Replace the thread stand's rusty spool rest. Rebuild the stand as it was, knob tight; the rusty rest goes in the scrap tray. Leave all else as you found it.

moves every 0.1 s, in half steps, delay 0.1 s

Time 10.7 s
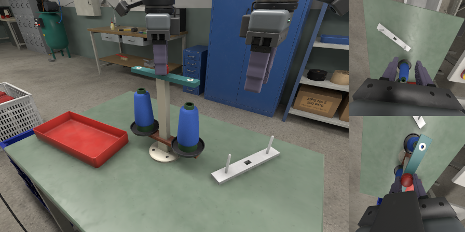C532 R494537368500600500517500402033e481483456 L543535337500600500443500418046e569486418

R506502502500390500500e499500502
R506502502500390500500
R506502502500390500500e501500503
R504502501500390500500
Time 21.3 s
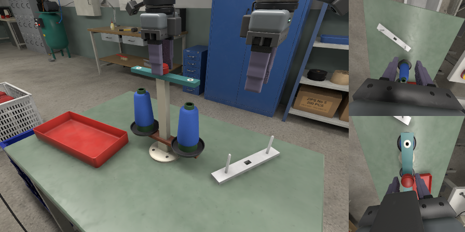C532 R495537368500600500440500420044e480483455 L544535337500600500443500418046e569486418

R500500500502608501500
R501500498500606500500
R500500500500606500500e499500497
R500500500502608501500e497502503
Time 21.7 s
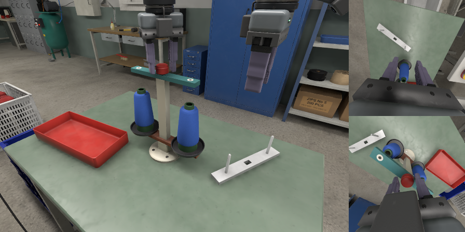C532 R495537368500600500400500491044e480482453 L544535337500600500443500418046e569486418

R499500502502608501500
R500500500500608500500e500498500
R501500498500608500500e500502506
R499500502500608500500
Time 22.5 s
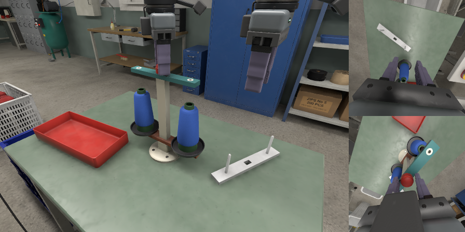C532 R495537368500600500501500600044e480482452 L544535337500600500443500418046e569486418

R501500498500590500460
R500500500500570500460e501502503
R503500499498546499460
R499500502500520500463
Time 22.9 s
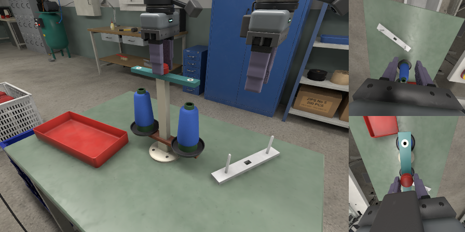C532 R495537368500600500552500586033e480482453 L544535337500600500443500418046e569486418

R499500502500498500500
R499500502500478500500
R499500502500456500500
R499500502500428500500
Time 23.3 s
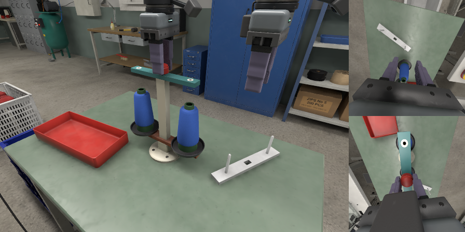C532 R495537368500600500538500592032e480482453 L544535337500600500443500418046e569486418

R499500502500404500500
R499500502500392500500
R499500502500390500500
R499500502500390500500
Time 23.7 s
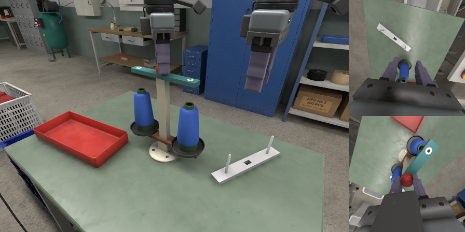C532 R495537368500600500462500593032e480483456 L544535337500600500443500418046e569486418

R500500500500390500500
R500500500500390500500
R500500500500392500500
R500500500500392500500
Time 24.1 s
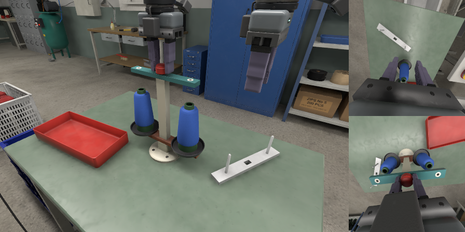C532 R495537368500600500406500533032e480484457 L544535337500600500443500418046e569486418

R501500498500392500500
R501500498500392500500
R503500499500392500500
R503500499500392500500
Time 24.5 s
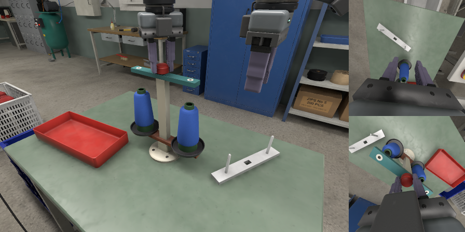C532 R495537368500600500412500453032e481483456 L544535337500600500443500418046e569486418

R503500499500392500500e501500498
R503500499500392500500
R504500500500392500500e499500502
R504500500500392500500
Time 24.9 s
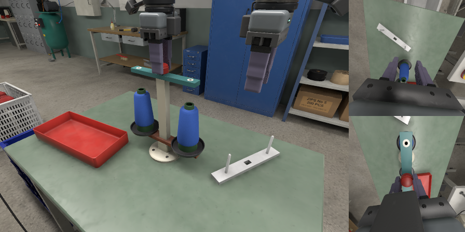C532 R494537368500600500476500403032e481483456 L543535337500600500443500418046e569486418

R504500501501392498500e501500503
R504500501500392500500
R504500501500394500500e502500501
R504500501501394498500e501502503
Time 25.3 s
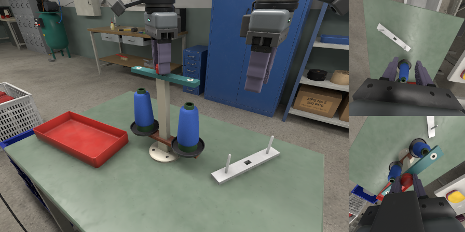C532 R495536368500600500556500417032e481483456 L544535337500600500443500418046e569486417

R503500503501392498500
R503500503502392501500e502500501
R503500503502396501500
R503500503502416501500e501500503
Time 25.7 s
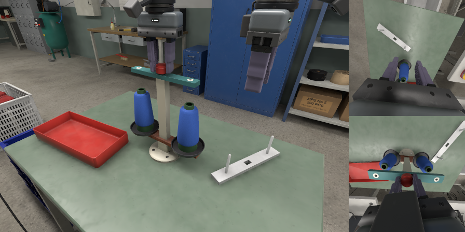C532 R495536368500600499599500484032e481483456 L544535337500600500443500418046e569486418

R503500503502438501512
R502500505502458501500
R500500504502472501500
hold
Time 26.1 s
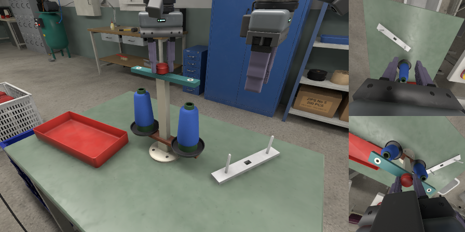C532 R495536368500600500598500521045e481483456 L544535337500600500443500418046e569486417

R500500500500498500500
hold
hold
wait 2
R500500500500546500500
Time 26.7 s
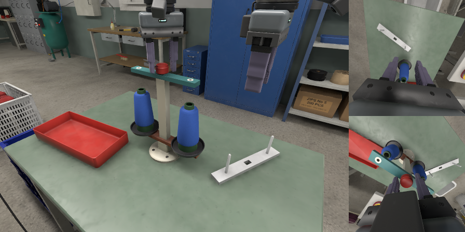C532 R495537368500600500598500522044e481483456 L544535337500600500443500418046e569486418

R500500500500592500500
R500500500500608500500
R500500500500608500500
R500500500500608500500
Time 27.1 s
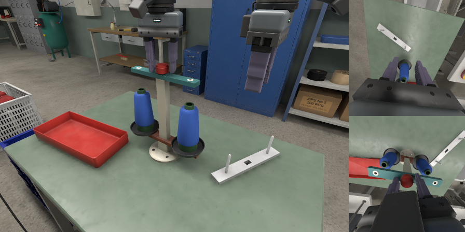C532 R495536368500600500590500457044e481484457 L544535337500600500443500418046e569486417

R500500500500608500500
R500500500500606500500
R500500500499608502500
R500500500499608502500
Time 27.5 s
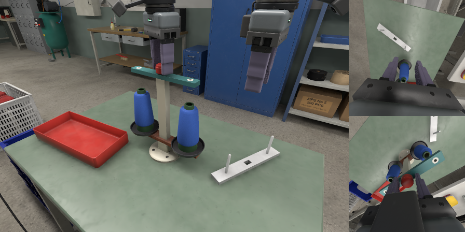C532 R495536368500600500529500404044e480484457 L544535337500600500443500418046e569486417

R500500500500606500500
R500500500500606500500
R501500498500608500500e500492478
R500500500500608500500
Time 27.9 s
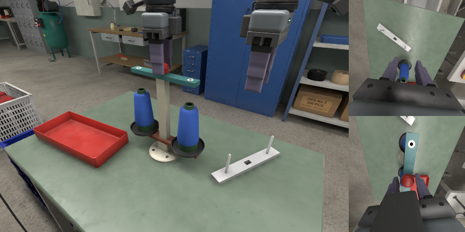C532 R495537368500600500449500414044e479483455 L544535337500600500443500418046e569486418

R502498501500608500500
R500500500502608501500e501496492
R500500500502606501500
R497500501500608500500e500500500
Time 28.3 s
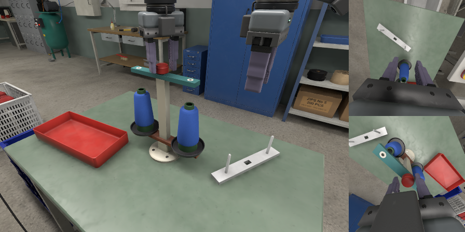C532 R495537368500600500402500481044e480482452 L544535337500600500443500418046e569486417

R500500500498608499500e500502504
R500502500500608500500e501502503
R500500500500608500500
R500500500500608500500e500500500
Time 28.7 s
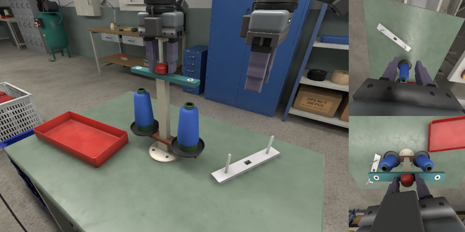C532 R495537368500600500420500560044e480482452 L544535337500600500443500418046e569486418

R501500498500608500500e500502504
R500500500500608500500e499502502
R500498500500608500500e500500500
R500500500500602500500
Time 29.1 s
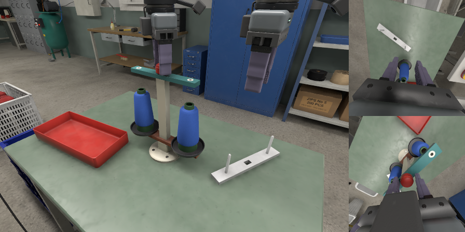C532 R495537368500600500490500600044e480482452 L544535337500600500443500418046e569486418

R498500499500590500460e499500502
R500500500500568500460
R499500502500546500460
hold
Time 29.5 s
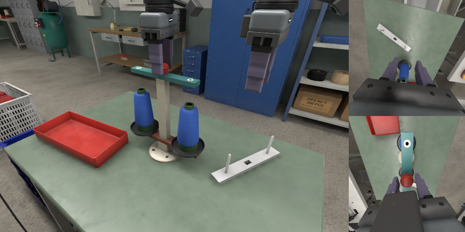C532 R495537368500600500549500587039e480482452 L544535337500600500443500418046e569486418

R502500501500498500466
R502500501500478500500
R502500501500458500500
R502500501500428500500
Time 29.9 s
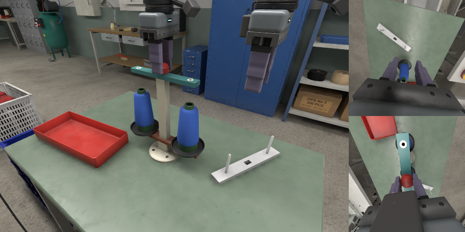C532 R495537368500600500543500590033e480482453 L544535337500600500443500418046e569486418

R502500501500402500500
R502500501500392500500
R502500501500392500500
R502500501500394500500
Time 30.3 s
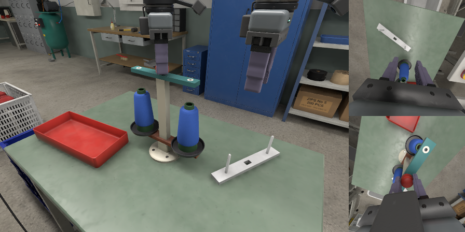C532 R495537368500600500471500596033e479483456 L544535337500600500443500418046e569486418

R502500501500392500500
R502500501500392500500
R502500501500392500500
R502500501500392500500
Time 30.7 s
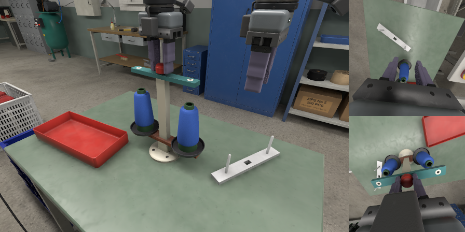C532 R495537368500600500410500543033e480484457 L544535337500600500443500418046e569486418

R501500503500392500500
R501500503500392500500
R501500503500394500500
R501500503500394500500
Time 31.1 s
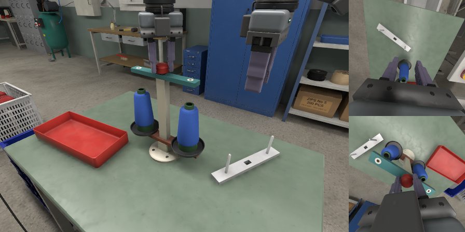C532 R495536368500600500408500462033e481484457 L544535337500600500443500418046e569486418

R501500503500392500500e501498496
R501500503502392501500e500500500
R501500503502392501500
R501500503500392500500e502500501
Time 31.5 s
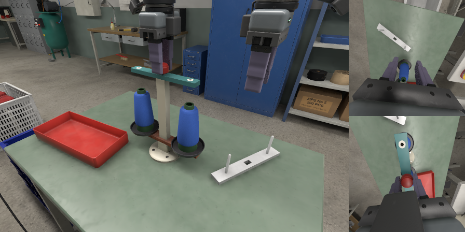C532 R495536368500600500466500406033e481483456 L544535337500600500443500418046e569486418

R501500503500392500500e499500502
R501500503500392500500e499500502
R502500501500392500500e499502502
R502500501500392500500
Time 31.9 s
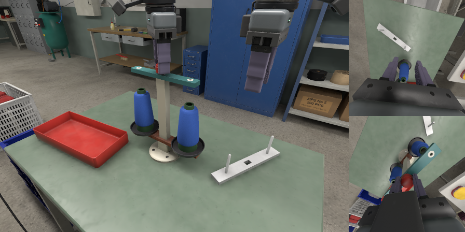C532 R495536368500600500547500412033e481483456 L544535337500600500443500418046e569486418

R502500501500392500500e499500502
R502500501500394500500
R502500501500396500500e499500502
R502500501500414500500
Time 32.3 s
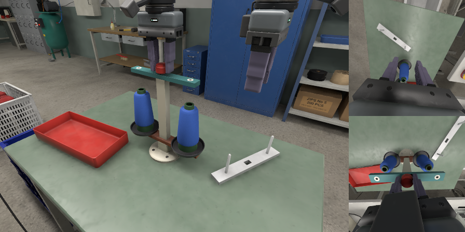C532 R495536368500600500597500475033e481483456 L544535337500600500443500418046e569486417

R502500501500438500511
R502500501500458500500e499502502
R502500501500474500500
R502500501500488500500
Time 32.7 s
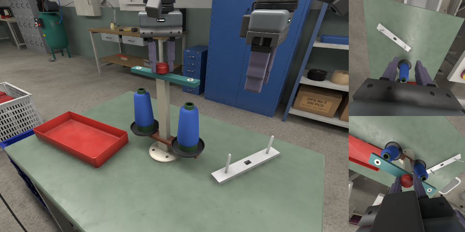C532 R495536368500600500598500519033e481483456 L544535337500600500443500418046e569486418

hold
hold
hold
hold
hold
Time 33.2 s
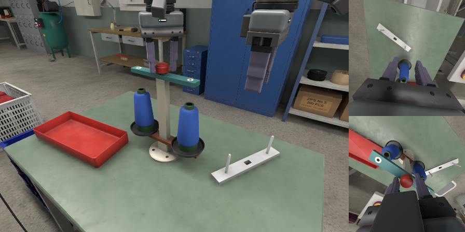C532 R495536368500600500598500522044e481483456 L544535337500600500443500418046e569486418

R500500500500546500500
R500500500500592500500
R500500500500608500500
R500500500500608500500
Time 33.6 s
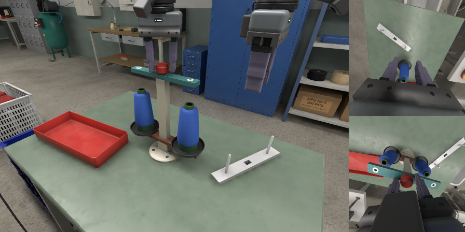C532 R495536368500600500594500467044e481484457 L544535337500600500443500418046e569486418

R500500500500608500500
R500500500500608500500
R500500500500606500500
R500500500502606501500
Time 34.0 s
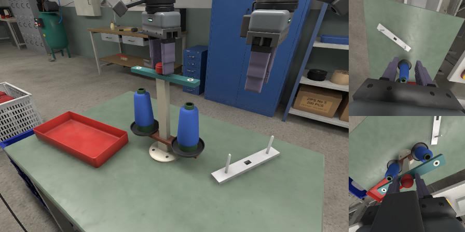C532 R495536368501600500539499408044e480484458 L544535337500600500443500418046e569486418

R500500500502608501500
R500498500499608502500
R500500500499608502500
R500500500500608500500
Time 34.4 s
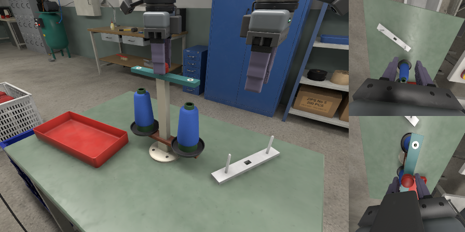C532 R495536368500600500457500410044e479483456 L544535337500600500443500418046e569486418

R501500498500606500500
R500500500500606500500
R500500500500608500500
R500500500500608500500e502496490
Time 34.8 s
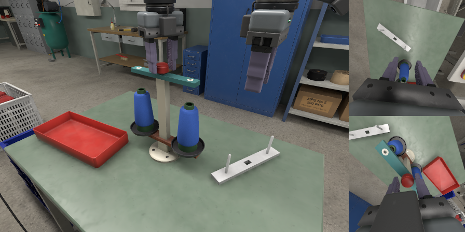C532 R495536368500600500404500471044e480482453 L544535337500600500443500418046e569486418

R500500500500608500500e499498497
R500500500500608500500e500500500
R500500500500608500500e500500500
R500500500500608500500e500500500
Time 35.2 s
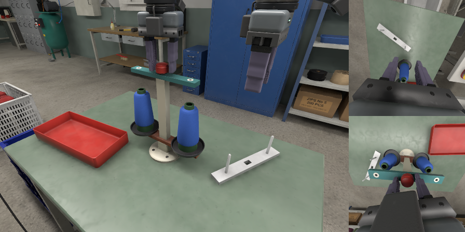C532 R495536368500600500414500551044e480482452 L544535337500600500443500418046e569486418

R500500500500608500500e500500500
R500500500500608500500e500500500
R500500500500608500500e500500500
R500500500500606500500e500500500
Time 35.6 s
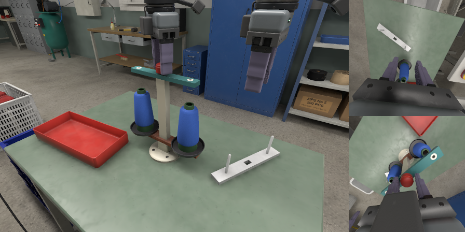C532 R495536368500600500480500598044e480482452 L544535337500600500443500418046e569486418

R500498500500600500500e500500500
R500498500500590500460
R498500499500570500460e501502503
R501500498498546499460
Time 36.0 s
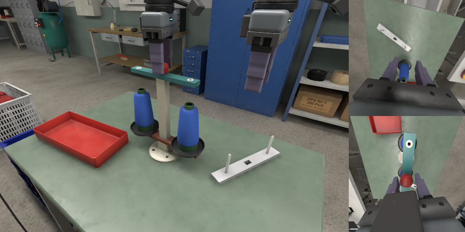C532 R495536368500600500546500589044e480482452 L544535337500600500443500418046e569486417

hold
R500500500500498500500
R501500503502478501467
R501500503500458500500
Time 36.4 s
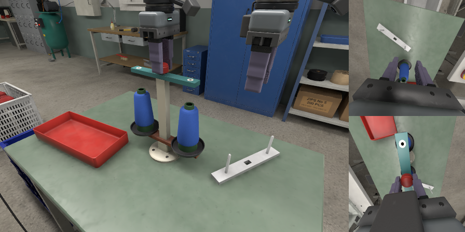C532 R495536368500600500547500588032e479482453 L544535337500600500443500418046e569486417

R501500503500430500500
R501500503502406501500
R501500503502396501500
R501500503500394500500
